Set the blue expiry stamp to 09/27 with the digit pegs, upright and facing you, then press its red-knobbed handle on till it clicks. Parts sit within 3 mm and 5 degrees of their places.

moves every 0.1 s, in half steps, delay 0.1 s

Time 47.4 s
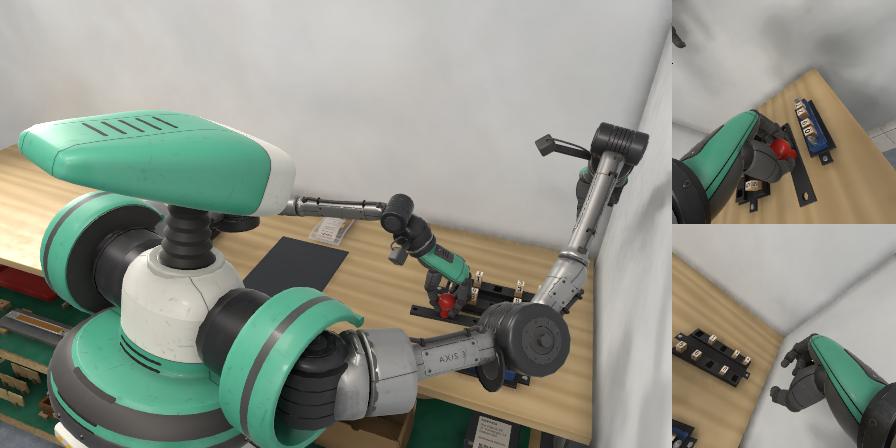C531 R611624468502600502539498592020t515523624i516572625m506544574r490540566l478539560e561625391 L558673462506600499404506529010t514469624i521442626m504446625r488450622l472447609e452635496

L554500454501512497500e552474448
L544498466499506498500e539472454
L533498473e530478463
L521498484e519488478
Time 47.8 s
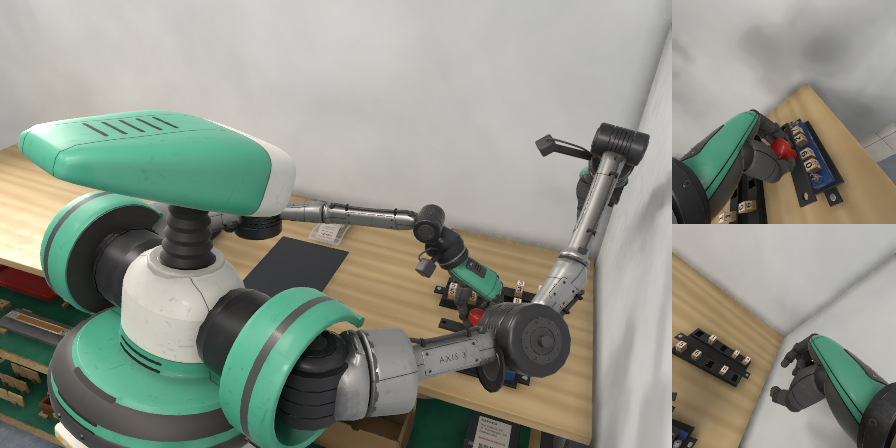C531 R612624468502600502539498592020t515523624i516572625m506544574r490540566l478539560e561625391 L569673452506600498408506538010t514469624i521442626m504446625r488450622l472447609e463631484

L510498493502500499500t502492498
L503500501t502494498i499507498m501500500
hold
hold
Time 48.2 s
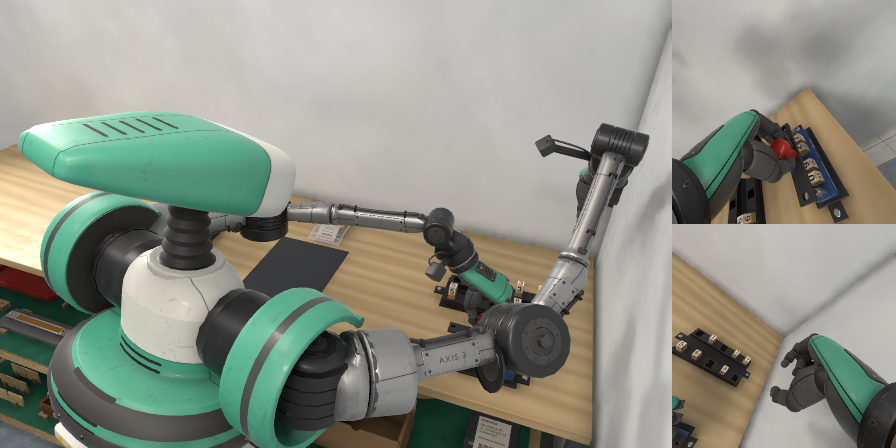C531 R612624468502600502539498592020t515523624i516572625m506544574r490540566l478539560e561625391 L572673450507600499408507539010t515469624i521442626m504446625r488450622l472447609e465629481

L498502494501500497500i500506498m499500500
L498506489
L498508489503498498500
L497508492
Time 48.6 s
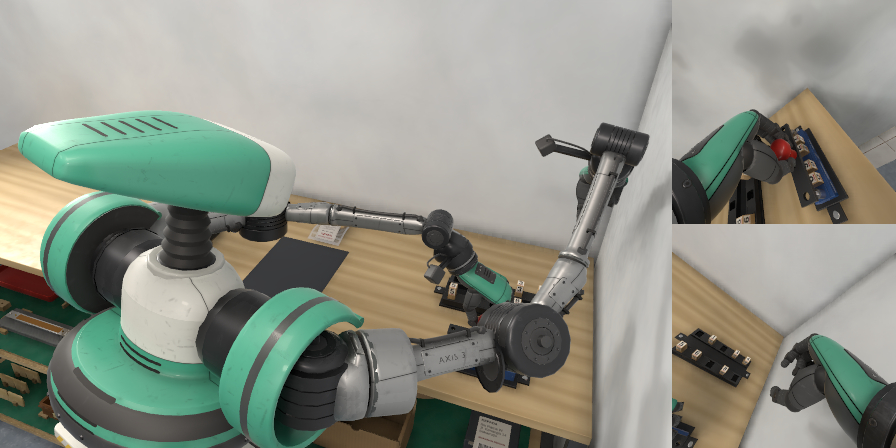C531 R611624468502600502539498592020t515523624i516572625m506544574r490540566l478539560e561625391 L572674448508600499408508539011t515470624i521443626m504446625r488450622l472447609e465629482

L499506496t501496500i499505499
L499506498
L500506500
L500506500t501495499
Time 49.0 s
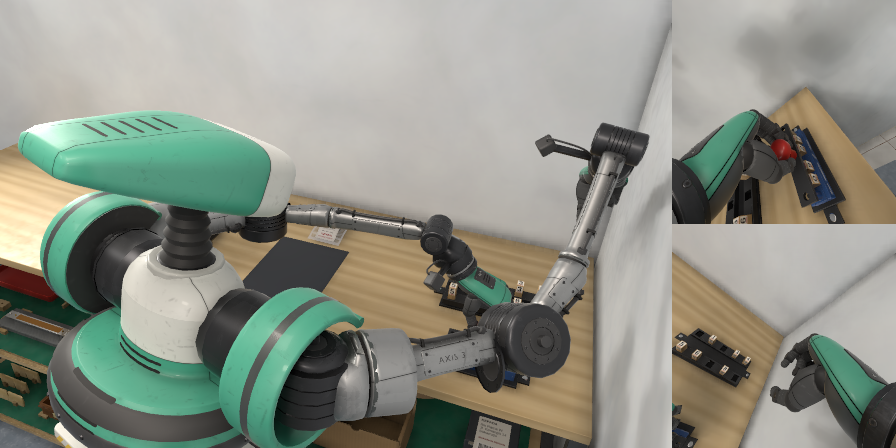C531 R611624468502600502539498592020t515523624i516572625m506544574r490540566l478539560e561625391 L572675447508600500408507538012t515471625i521442626m504446625r488450622l472447609e465630482

L500508500
L499510498
hold
L498502501
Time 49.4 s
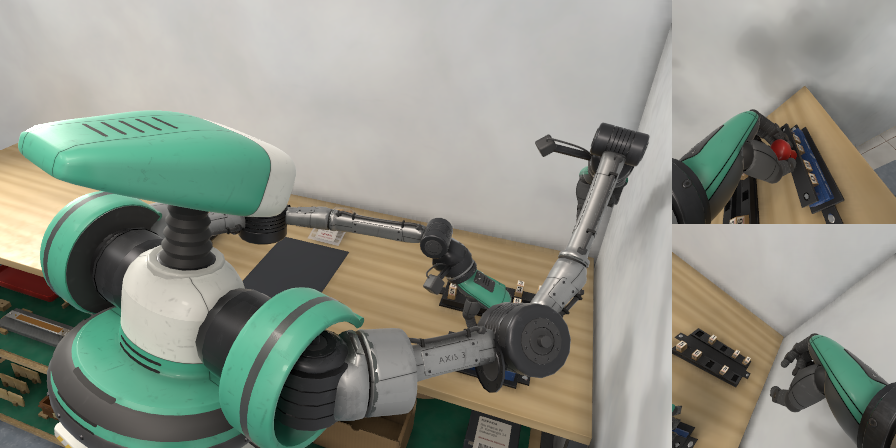C531 R611624468502600502539498592020t515523624i516572625m506544574r490540566l478539560e561625391 L572677447508600500408508538012t515471625i521442626m504446625r488450622l472447609e465631481

hold
hold
L500506500
L500512500
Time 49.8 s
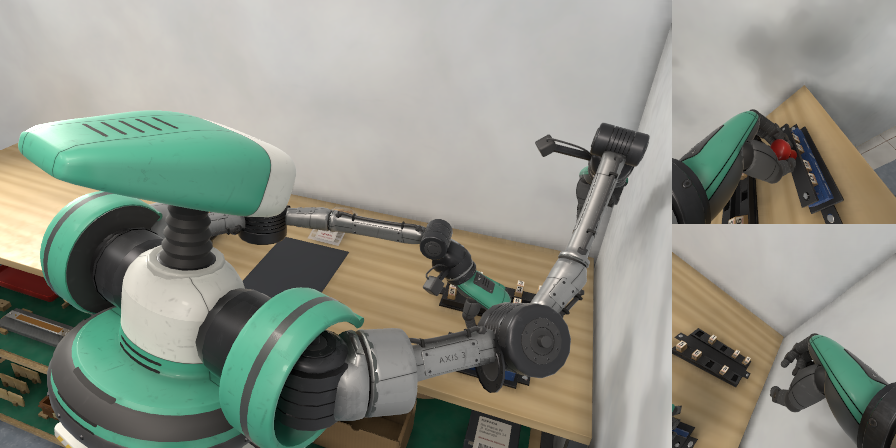C531 R612624468502600502539498592020t515523624i516572625m506544574r490540566l478539560e561625391 L572677447508600500408507538011t515470625i521442626m504446625r488450622l472447609e465631481

L498518501
L498522501t500494498i500505498
L498528501t500493499i500506498m500501500
L501534502t500493498
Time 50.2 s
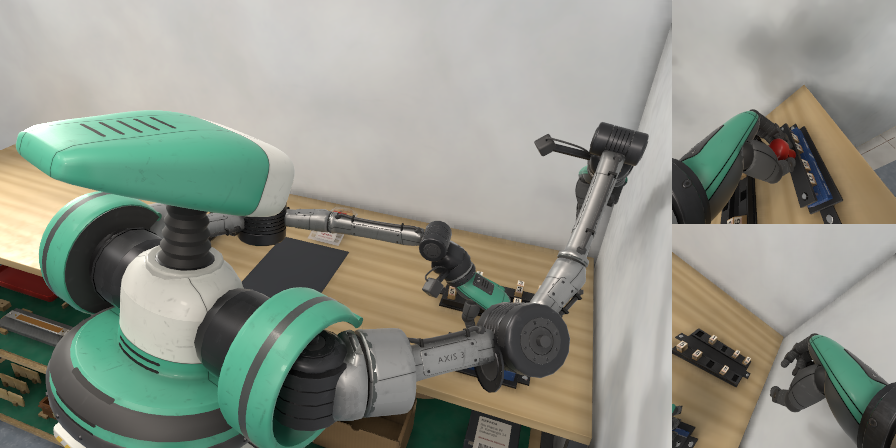C531 R611623467502600502539497592020t515523624i516572625m506544574r490540566l478539560e561625391 L571678447509600500408508538010t515469624i521442626m504445625r488450622l472447609e465632481

L501534502t501492498m501502499
L501536502t501491498
L501536502i500508497
hold
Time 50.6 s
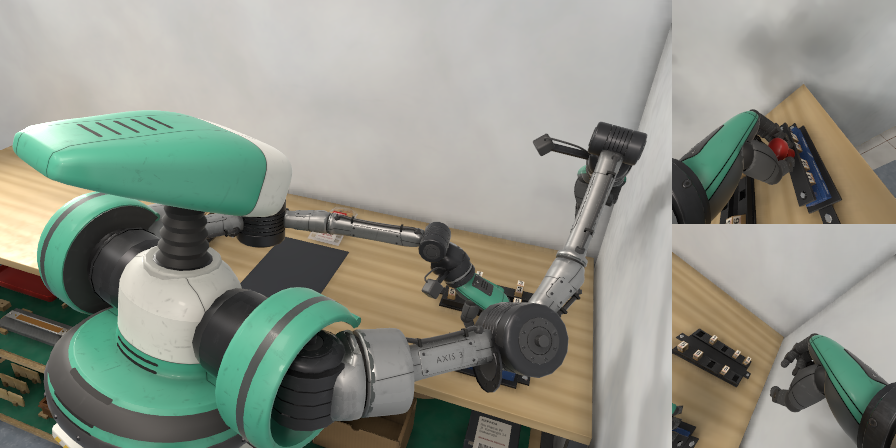C531 R611623467503600502539497592020t515523624i516572625m506544574r490540566l478539560e561625391 L571679447508600500408507538010t515468623i522442626m504444625r488450622l472447609e465632481

hold
L503524501
L503512501
L503502501
L502494499
L500490500
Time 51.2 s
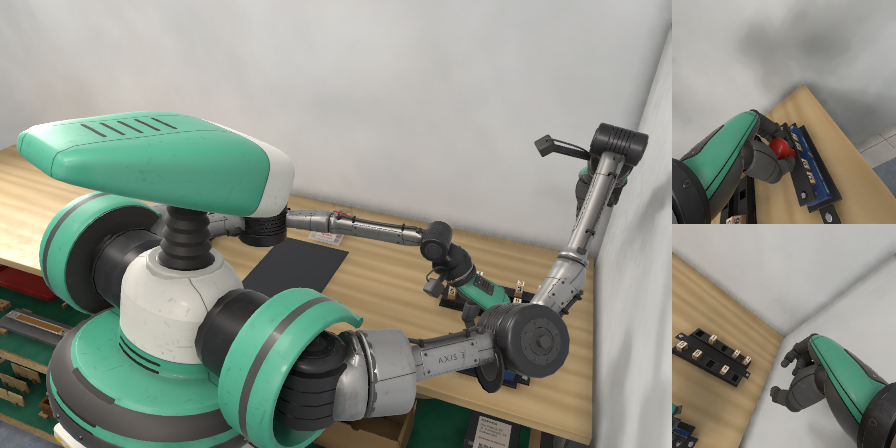C531 R611624467502600502539498592020t515523624i516572625m506544574r490540566l478539560e561625391 L572679447507600501408506538010t515468624i522442626m504445625r488450622l472447609e465632481

L500488500
L500488500
hold
hold
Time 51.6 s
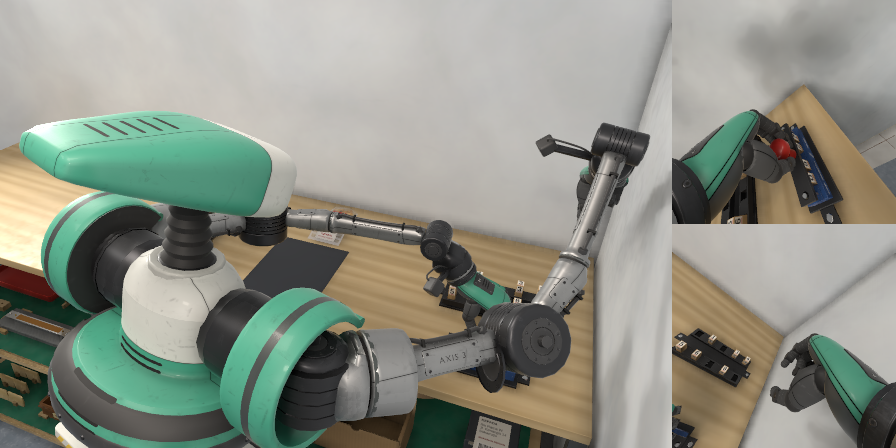C531 R612624468502600502539498592020t515523624i516572625m506544574r490540566l478539560e561625391 L572678447508600501408507538010t515469624i522443626m504445625r488450622l472447609e465632481

Lt500490497i499506498
hold
Lt500495499i499503499m500501500
Lt500501500i500501500m500499500
Li500499500r500499500l500499500
Lt500501500i500498500m500498500r500498500l500498500
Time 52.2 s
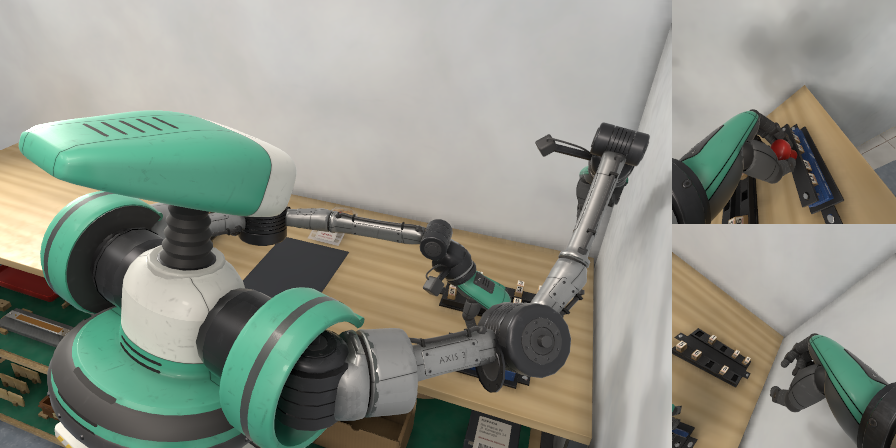C531 R612624468502600502539498592020t515523624i516572625m506544574r490540566l478539560e561625391 L572677448509600500408508538013t515471625i522441626m504445625r488450622l472447609e465631481

Lt500501500i500498500m500497500r500497500l500497500
Lt500502500i500498500m500497500r500496500l500496500
Lt500507499i500490499m500488500r500491499l500491500
Lt500514499i499484499m500484500r500480500l500480500
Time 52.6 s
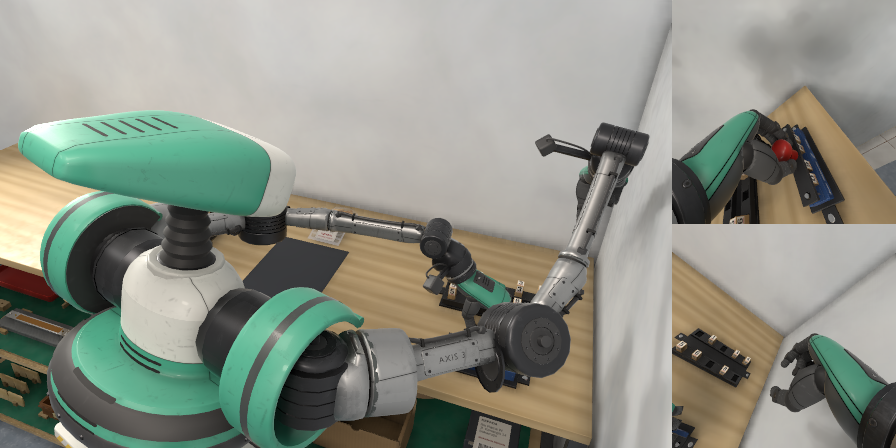C531 R611624468502600502539498592020t515523624i516572625m506544574r490540566l478539560e561625391 L572677448508600500408508538020t515474624i522437626m504440625r488445622l472442609e465631481

Lt500515499i499482499m500483500r500477500l500480501
Lt500509500i499489500m500487500l500485500
Lt500502500r500490500l501491499
Lr500496500
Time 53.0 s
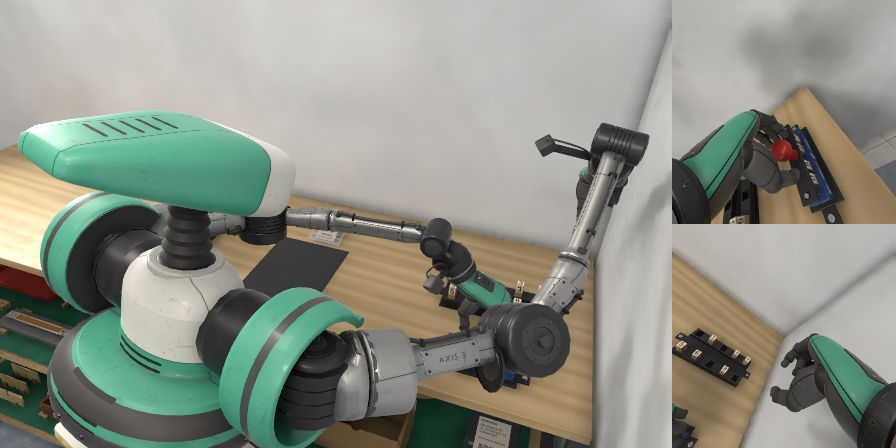C531 R611624468502600502539498592020t515523624i516572625m506544574r490540566l478539560e561625391 L572677448508600500408508538051t515487624i521421625m504421625r488422622l472421610e465631481

hold
hold
L500490500
L500474500
L500452500e501470502
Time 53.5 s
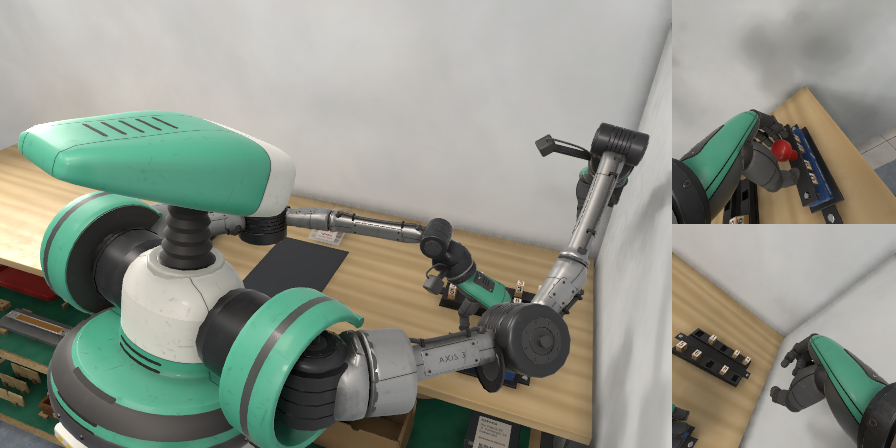C531 R611624468502600502539498592020t515523624i516572625m506544574r490540566l478539560e561625391 L572676448508600500408508538051t515486624i521420625m504420625r488420622l473419609e465630481

L499434498e501450502
L500418500e500440500
L500404500e502434496
L500402500e502434492
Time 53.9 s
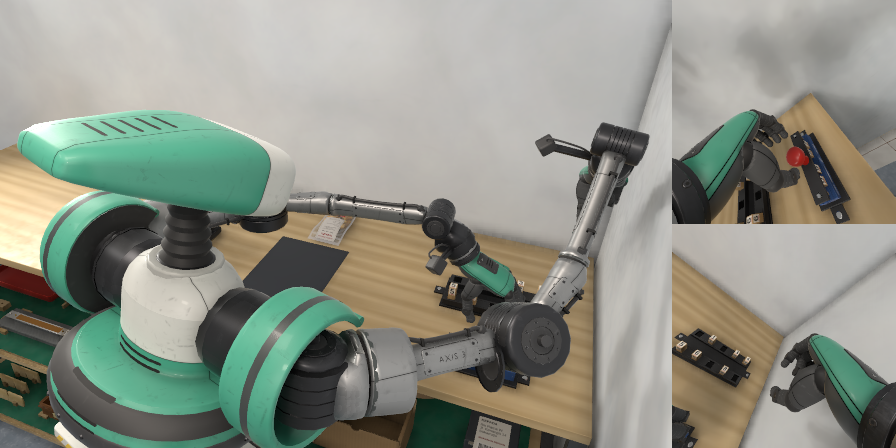C531 R611624468502600502539498592020t515523624i516572625m506544574r490540566l478539560e561625391 L572662448508600500408508538051t515486624i521420625m504420625r488420622l473419609e465619481

L500408500e499444488
L499424498e501458487
L499442498e501464487
L500464500e501472490
